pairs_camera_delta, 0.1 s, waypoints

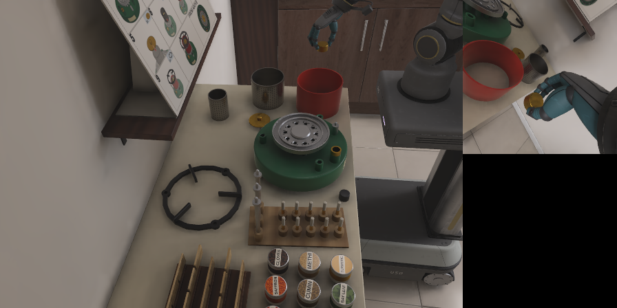R 290 -349 1175, 8 69 72, -98 19 -7, 28, tips 13 19 105, 20 59 105, 5 59 105. Base. Camera 775, -9 -69 -71

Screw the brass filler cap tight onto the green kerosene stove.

position x=-15 y=+59 z=-64 rotation rx=-1.8 ry=-10.8 rz=-11.2 grip=-14 thumb thumb_x=+1 thumb_y=+15 thumb_z=-3 index index_x=-1 index_y=-8 index_z=-1 middle middle_x=+0 middle_y=-7 middle_z=-2 | base forward=+0 left=-1 turn_left=+0.0
